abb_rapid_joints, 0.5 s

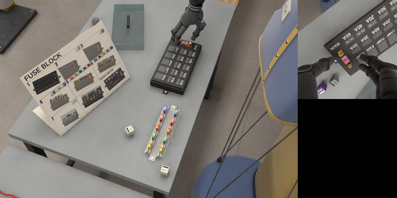R joints 64 85 -106 130 -48 -28 88, 404 -458 84, 13 8 -99, 80 58 15, 71, tips 0 -48 176, 15 46 177, -15 46 176. Torso joints 942. Base. Camera 462 737 1251, 6 -58 -81, -99 -10 0
MoveAbsJ [64.1,85.0,-105.5,130.4,-47.9,-28.1,87.5], vmax, fine, tool0;
g_MoveTo 70.9;
Set_thumb [0.0,-47.8,176.3];
Set_index [15.2,45.6,176.8];
Set_middle [-15.2,45.6,176.5];
Set_torso [941.9];
Set_base [0.0,0.0,0.0];

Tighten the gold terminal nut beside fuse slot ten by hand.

MoveAbsJ [63.4,85.9,-105.8,130.6,-45.3,-27.9,86.6], vmax, fine, tool0;
g_MoveTo 69.8;
Set_thumb [0.0,-46.8,174.9];
Set_index [15.2,45.3,176.2];
Set_middle [-15.2,45.1,176.0];
